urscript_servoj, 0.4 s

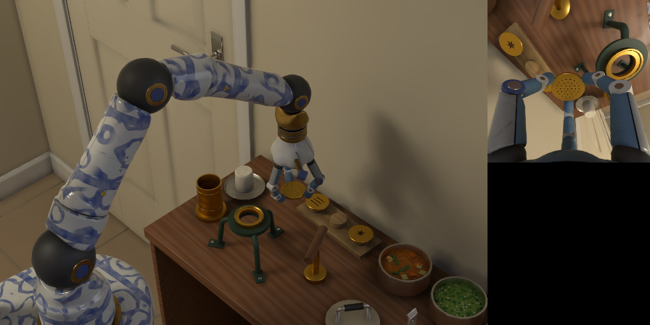R joints 2 35 -16 86 11 60 -131, 565 -120 948, 1 0 -100, -35 94 -1, 50, tips 0 -34 146, 28 16 146, -29 17 146. Torso joints 511. Base. Camera -466 -923 2117, 57 52 -64, 65 -76 -3
servoj([0.0410, 0.6080, -0.2816, 1.5031, 0.1838, 1.0471, -2.2935])
rq_move(165)
set_thumb([0.000, -0.034, 0.146])
set_index([0.028, 0.016, 0.146])
set_middle([-0.029, 0.017, 0.146])
set_torso([0.511])
set_base([0.000, 0.000, 0.0000])

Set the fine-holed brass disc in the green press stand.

servoj([-0.0662, 0.3861, -0.2900, 1.8337, 0.1321, 0.9421, -2.2094])
rq_move(192)
set_thumb([0.000, -0.029, 0.145])
set_index([0.021, 0.012, 0.144])
set_middle([-0.023, 0.013, 0.145])
